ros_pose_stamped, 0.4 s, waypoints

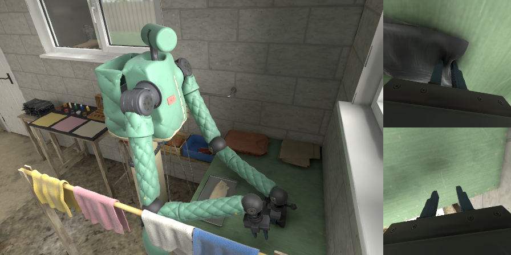R 724 -357 942, 27 0 -96, 96 1 27, 41. L 777 -147 813, 0 6 -100, 0 -100 -6, 19. Base. Camera 729 -1071 1974, -35 77 -53, 92 38 -6
right_pose: {position: {x: 0.7237, y: -0.3568, z: 0.9418}, orientation: {x: 0.698, y: 0.703, z: 0.098, w: 0.098}}
right_gripper: {position: 0.0405}
left_pose: {position: {x: 0.7765, y: -0.1473, z: 0.8132}, orientation: {x: -1.000, y: -0.001, z: 0.002, w: 0.030}}
left_gripper: {position: 0.0192}
base: {forward: 0.0000, left: 0.0000, turn_left: 0.000}

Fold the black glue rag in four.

right_pose: {position: {x: 0.7241, y: -0.3577, z: 0.9408}, orientation: {x: 0.698, y: 0.703, z: 0.098, w: 0.098}}
left_pose: {position: {x: 0.7762, y: -0.1475, z: 0.8116}, orientation: {x: -0.999, y: 0.001, z: -0.003, w: 0.032}}
left_gripper: {position: 0.0073}
base: {forward: -0.0008, left: 0.0000, turn_left: 0.000}
